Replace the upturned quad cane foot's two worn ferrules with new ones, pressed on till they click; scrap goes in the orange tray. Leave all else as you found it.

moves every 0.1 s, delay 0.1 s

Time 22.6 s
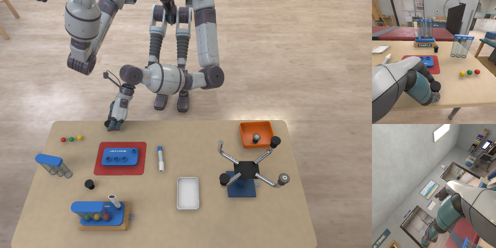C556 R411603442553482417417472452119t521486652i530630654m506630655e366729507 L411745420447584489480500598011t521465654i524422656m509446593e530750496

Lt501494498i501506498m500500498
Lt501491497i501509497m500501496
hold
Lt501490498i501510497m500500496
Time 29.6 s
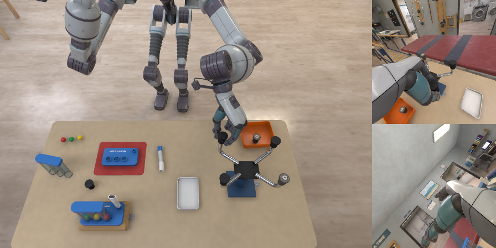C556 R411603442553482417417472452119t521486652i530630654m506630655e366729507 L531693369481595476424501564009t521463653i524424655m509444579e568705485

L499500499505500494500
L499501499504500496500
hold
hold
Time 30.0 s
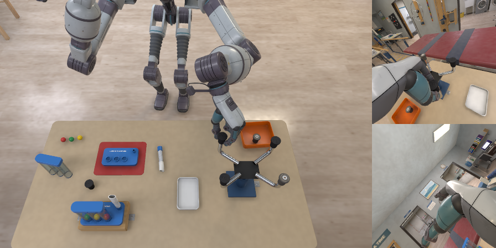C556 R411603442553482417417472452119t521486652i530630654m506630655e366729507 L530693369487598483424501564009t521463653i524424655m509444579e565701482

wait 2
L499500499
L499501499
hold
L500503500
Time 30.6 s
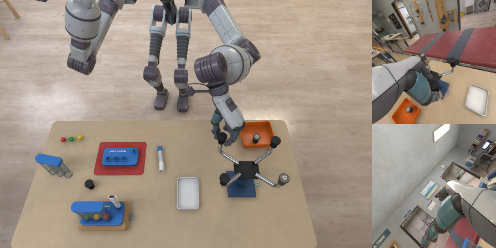C556 R411603442553482417417472452119t521486652i530630654m506630655e366729507 L530693368488598483424501564009t521463653i524424655m509444579e564700482

L501505500
L500508500
L500509500
L500510500e504503502
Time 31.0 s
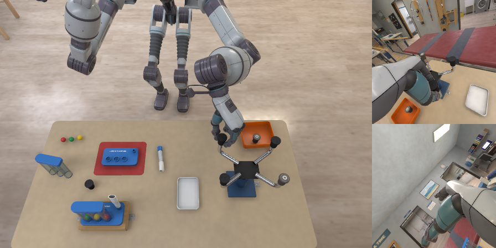C556 R411603442553482417417472452119t521486652i530630654m506630655e366729507 L530696368488598483424501564009t521463653i524424655m509444579e564702482

L501509500
L501506500
hold
L500501500
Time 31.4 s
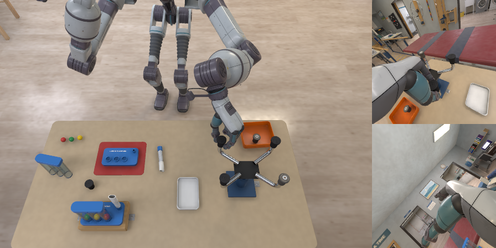C556 R411603442553482417417472452119t521486652i530630654m506630655e366729506 L530698368488598483424502564009t521464653i524424655m509444579e566703483

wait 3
L500501500t501495499i501505499
L500502500t500501500i500501500
L500503500i500499500
hold
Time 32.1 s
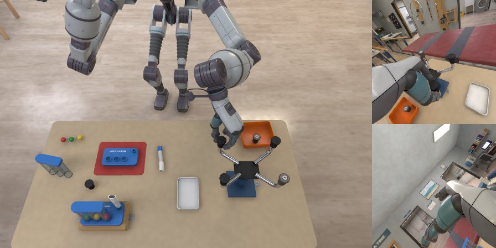C556 R411603442553482417417472452119t521486652i530630654m506630655e366729506 L530699368488598483424501564010t521464653i524423655m509444579e566703483

Lt500501500i500499500
L500499500i500499500
L500492500499500501500t500505500i499495500m500500501
L500485501498500502500t500507500i498490500m500499504
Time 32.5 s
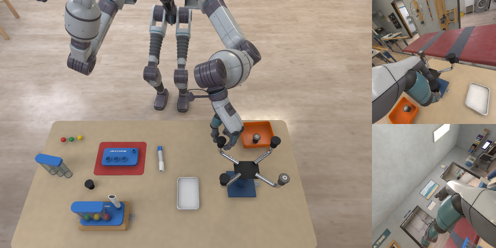C556 R411603442553482417417472452119t521486652i530630654m506630655e366729506 L530699368488598483424501564013t521466653i524422655m509444579e566703483

L499480502496500503500t500507500i498490500m500501508
L499481503495500505500t500504500i499494500m500504507
L497482504494500506500m500501507
L496483505494500506500m500500506
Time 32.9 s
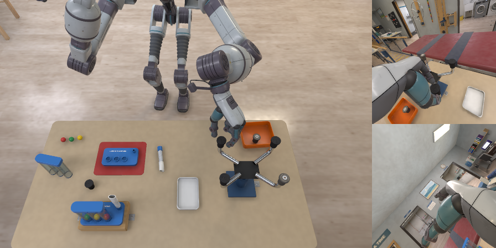C556 R411603442553482417417472452119t521486652i530630654m506630655e366730506 L530691369481595476423501564024t521473653i522411655m509447588e567703484

L493485507494500506500m500500503
L492488509494500506500m500500503
L490496511494500505500
L490504511495500505500e508514509
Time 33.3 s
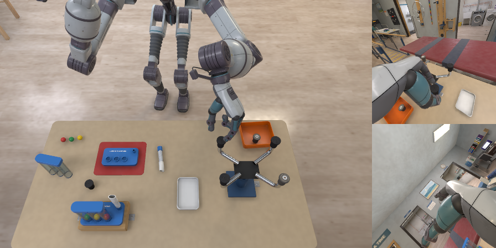C556 R411603442553482417417472452119t521486652i530630654m506630655e366730506 L526686372474591468423501564025t521474653i522411655m509446593e569706485

L493514507497500504500
L498518503498500502500
L499521501
L499522500
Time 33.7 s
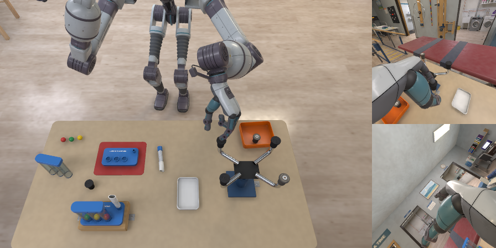C556 R411603442553482417417472452119t521486652i530630654m506630655e366729507 L524689374471589464423501564025t521474653i523411655m509446593e571711488

L499527498
L500530497
L499530497
L499530496i497501500
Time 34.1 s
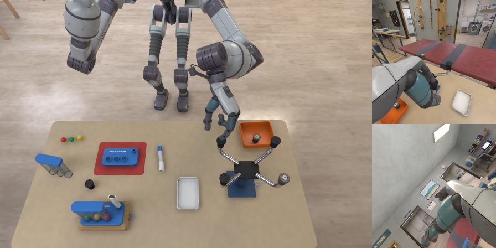C556 R411603443553482417417472452119t521486652i530630654m506630655e366730507 L524690375473588460423505564025t521474653i525410655m509446593e572713490

hold
L500529494507500503500
Li496502500
hold
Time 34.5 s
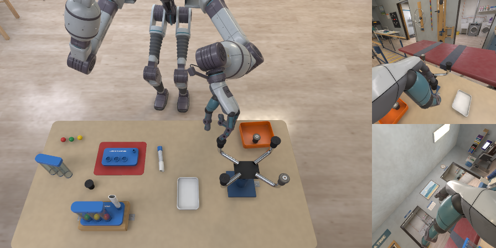C556 R411603443553482417417472452119t521486652i530630654m506630655e366730507 L524691375473587459424506564025t521474653i525410654m509446593e573714490

Li495502500
L499521495
L499508495i494503501
L501498494i494503500e494488492
L504492493i495503500
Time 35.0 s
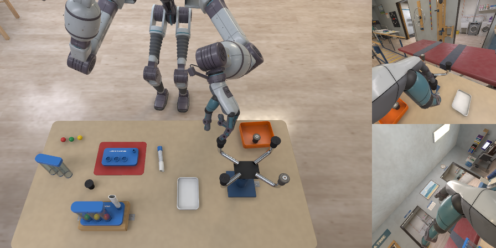C556 R411603443553482417417472452119t521486652i530630654m506630655e366730507 L524690375473588461424505565025t521474653i523410655m509446593e572713489

L509494492
L515502488i498500499
L516512488i499499499
L511517491i500499500
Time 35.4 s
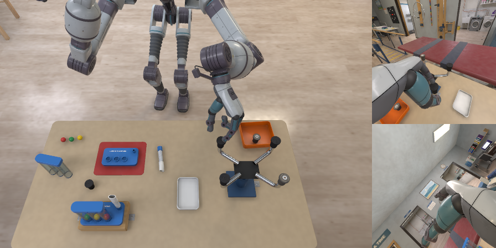C556 R411603442553482417417472452119t521486652i530630654m506630655e366729506 L527689372471589465423501564024t521474653i522412655m509446593e571709488

L504514496i500499500
L500508499
hold
hold
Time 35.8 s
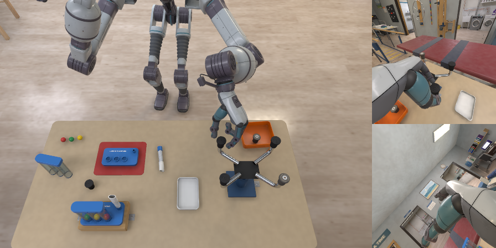C556 R411603442553482417417472452119t521486652i530630654m506630655e366729506 L530694369471589465423500564025t521474653i522411655m509446593e572712489

hold
L500500500t500498500i500502500
L500500500500499500500t500494500i500505500
L500499500
Lt500495500i500505500
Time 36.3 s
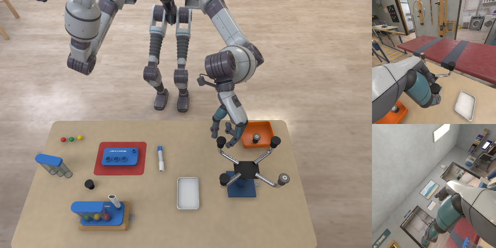C556 R411603442553482417417472452119t521486652i530630654m506630655e366729506 L530694369471589465423500564020t521470653i522414655m509446593e572712489

L500499500500499500500t500495500i501506500
Lt500496500i500501500
L500499500t500499499i500503499
L500498500t501495498i501507498m500500498
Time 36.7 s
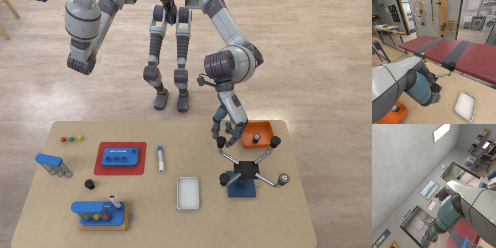C556 R411603442553482417417472452119t521486652i530630654m506630655e366729506 L530693369471589465422500563015t521467654i523416655m509446593e572711489

L500497500t501492498i501510498m500501496
L499496501t501491498i501510498
Lm500500496
Lt501491498i501510498m500500496
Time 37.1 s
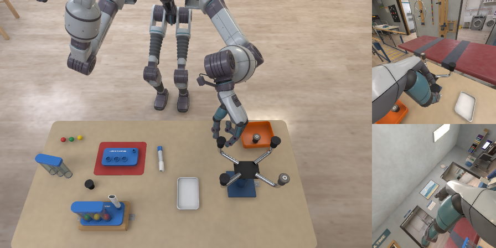C556 R411603441553483417417472452119t521486652i530630654m506630655e366729506 L530693369471589465422500563013t521466653i523418655m509446589e571711488

Lm500500496
Lm500500496
hold
L500499501t501496499i501505499m500500499
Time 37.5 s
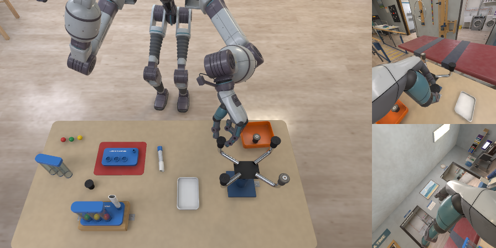C556 R411603442553482417417472452119t521486652i530630654m506630655e366729506 L530693369471589465422500563013t521466653i523417655m509446584e571711488

L500500501t501500500i500500499m500500502
L500501501t500501500i500499500
L500500500500499500500t500501500
L500496500t500501500i500499500
L500489500t500502500
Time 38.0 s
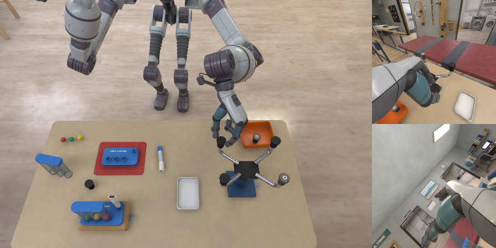C556 R411603442553482417417472452119t521486652i530630654m506630655e366729507 L530693369471589464422500563016t521467653i523415655m509446585e571711488

L503481498t500505500i499496500m500500501e500486495
L509475495500499500500t500509500i499493499m500500503
L522474489499496501500t500511500i499491499
L536478482498493501500t500511501i499490500m499500505
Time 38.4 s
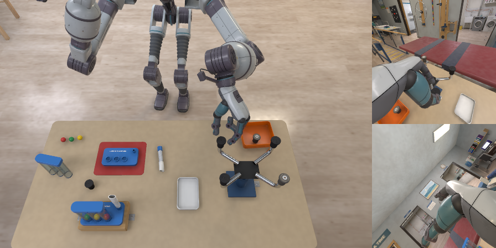C556 R411603442553482417417472452119t521486652i530630654m506630655e366729506 L532685368472589464421500562025t521474653i522410655m509446588e571705486

L548486476497489502500t501506500
L553495473496486502500t501503500m500499503e504487499
L554502474495485502500m500499502e505490500
L554505475495485502500e503492500
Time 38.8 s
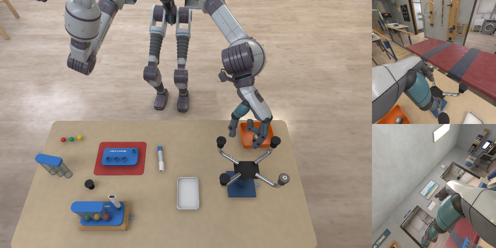C556 R411603442553482417417472452119t521486652i530630654m506630655e366729506 L548680360474587458414499551037t521482653i521402655m508446592e571700485

L551506477495486501500e501494500
L546507480496488500500e501493499
L539506483497491500500
L533504486497494500500
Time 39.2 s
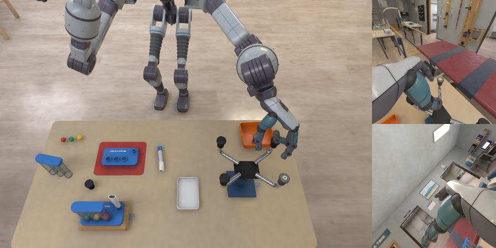C556 R411603442553482417417472452119t521486652i530630654m506630655e366729507 L569682350481584449406499535038t522482653i521401655m508445593e572696485

L524504489
L515506493
L507505495
hold
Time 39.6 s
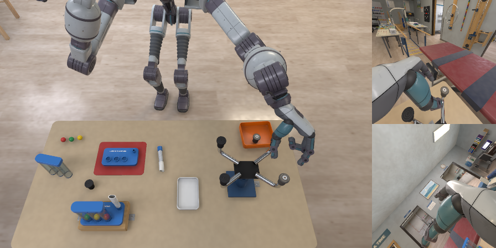C556 R411603442553482417417472452119t521486652i530630654m506630655e366729506 L579683345483583447405500530038t522482653i521401655m508445593e572694484

hold
hold
hold
hold
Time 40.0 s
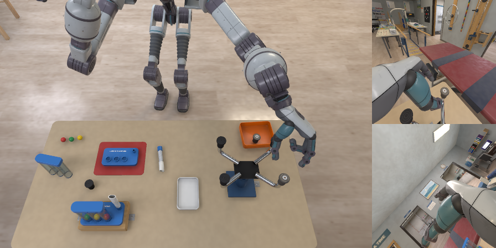C556 R411603442553482417417472452119t521486652i530630654m506630655e366729506 L580684345483583446404500530038t522482653i521401655m508445593e571694484

L499505496t499496500i500504500
L497510492t500495500i501506500
L495515488t500495500
L495517485t500496500i500506500
L496519485t500497500i500506500
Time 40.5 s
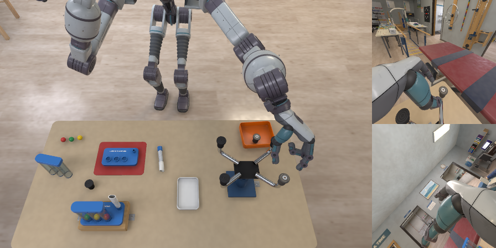C556 R411603442553482417417472452119t521486652i530630654m506630655e366729506 L579687342483583446405500530032t521478653i522406655m508445593e569695483

L496518486t500497500i500506500
L496516489t500496500i501506500
L497513491t500496500i501506500
L499510494t500496500i501506500
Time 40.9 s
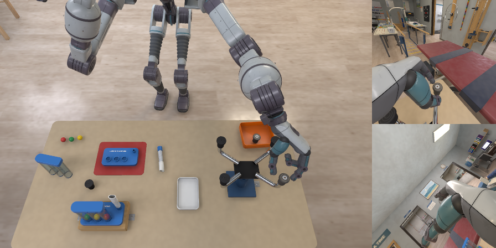C556 R411603442553482417417472452119t521486652i530630654m506630655e366729506 L577694336483583447405500530024t521474653i522413655m508445593e565695481

L498506496t500496500i500506500
L499503498t500496500i500506500
Lt500496500i500501500
Lt500495500
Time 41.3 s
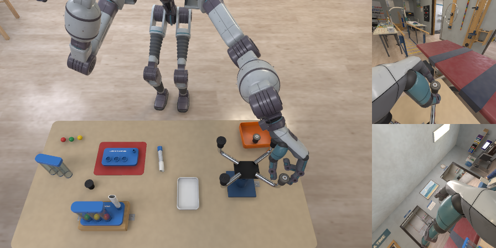C556 R411603442553482417417472452119t521486652i530630654m506630655e366729506 L577697334484583446404500529016t521469653i523420655m508445593e563695480

Lt500495500
Lt500495500
Lt500495500
Lt500495500
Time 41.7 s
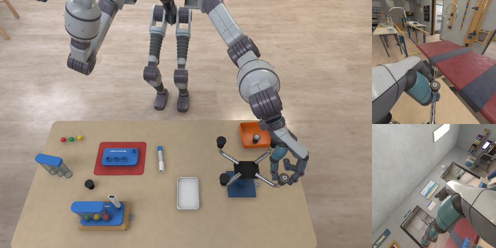C556 R411603442553482417417472452119t521486652i530630654m506630655e366729506 L577697334484583446404500530010t522463653i523419655m508445593e563695480

Lt500497499i501507499
Lt501488496i503516495m500500497
Lt502479493i504525492m500501496
Lt502476491i504526490m500500496
Lt502475491i504525491m500500496
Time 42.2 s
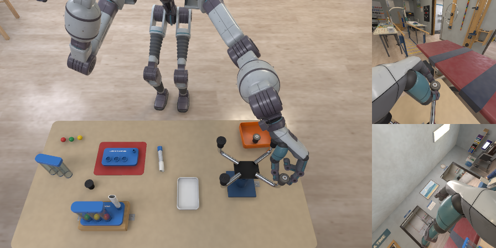C556 R411603442553482417417472452119t521486652i530630654m506630655e366730506 L577698334484583446404500529007t522461653i524421655m508446590e563695480

L500497501t502476492m500500496
L500492501m500500496
L500484501m500500496
L499474501
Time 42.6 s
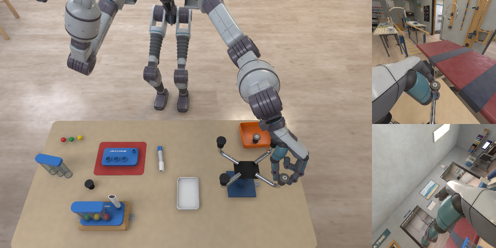C556 R411603441553483417417472452119t521486652i530630654m506630655e366730506 L577697334484583447404500529007t521461653i523421655m508445585e563695480

L499466502m500500496
L501470503e500480498
L504474505t505476492m500499497
L510476517
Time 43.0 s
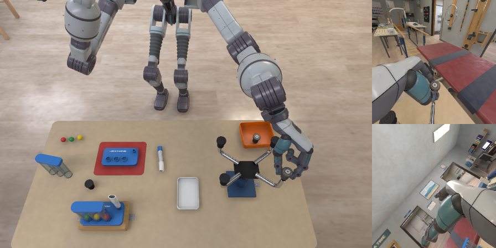C556 R411603442553482417417472452119t521486652i530630654m506630655e366729507 L576685335483583446404500530007t520461653i524421655m509445580e562686479

L516480534
L522486551500499500500
L525497562e554533535
L522510568501499501500e556536542
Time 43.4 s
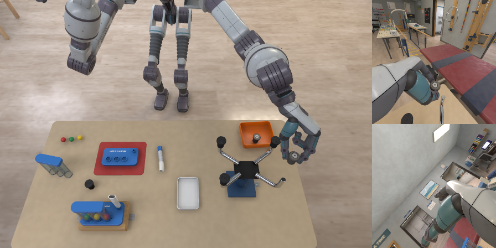C556 R411603442553482417417472452119t521486652i530630654m506630655e366730507 L582677347484582446404501529007t521461653i524421655m509444579e573692484

L517520569501499501500e553536546
L509528567501499501500e547535548
L502535564502499501500e542532550
L496541561502499501500e537529549
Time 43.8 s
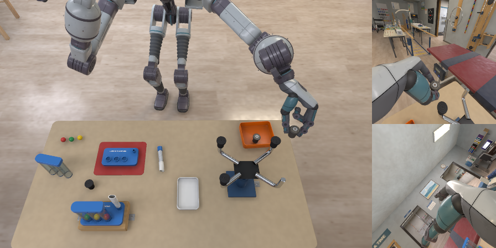C556 R411603442553482417417472452119t521486652i530630654m506630655e366729507 L589685377486582444404501526007t521461653i524421655m509444579e598710508

L491546558502498501500e532527549
L486551552e526525546
L483555546502499500500e521523544
L482557538t505475491m500500499e515521538
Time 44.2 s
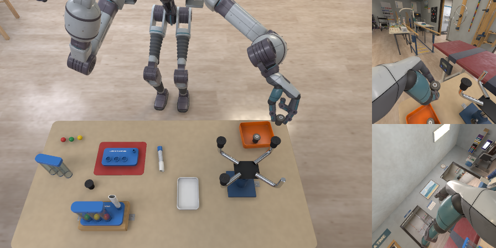C556 R411603442553482417417472452119t521486652i530630654m506630655e366729507 L586701396487582444403501524007t521461653i524421655m509444579e607718523

L484556529e510519532
L488550520501499501500e506516525
L493543512
L496532506
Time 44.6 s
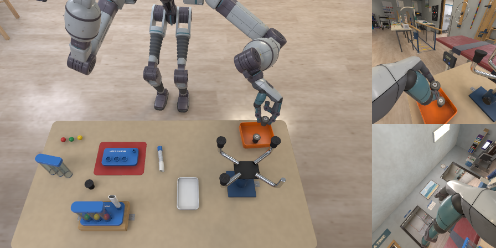C556 R411603442553482417417472452119t521486652i530630654m506630655e366729507 L579724409487582445403501523007t521460653i524421655m509444578e612727538

L498523502
L499513501
hold
hold
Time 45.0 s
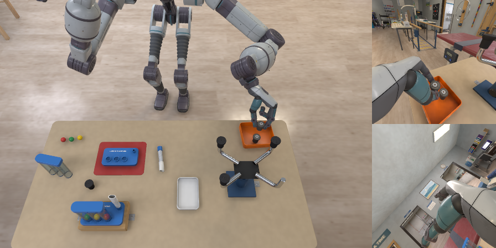C556 R411603442553482417417472452119t521486652i530630654m506630655e366729507 L578733410487583445403500523007t522460653i524421655m509444578e612730540

L500500500
hold
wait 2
L500508500
L500516501
